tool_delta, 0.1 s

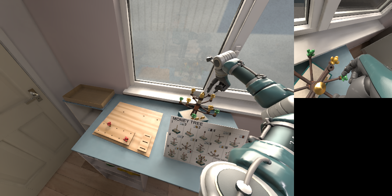R 432 387 529, -24 97 -4, 94 25 24, 27, tips 15 17 124, 15 76 125, 7 43 74, -10 41 66, -22 39 60. Base. Head -30 40. Camera 1616, 0 64 76, 100 0 0

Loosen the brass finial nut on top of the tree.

R518479492505502516501t500501500i500500500m500500500r500500500l501500499 B500500500
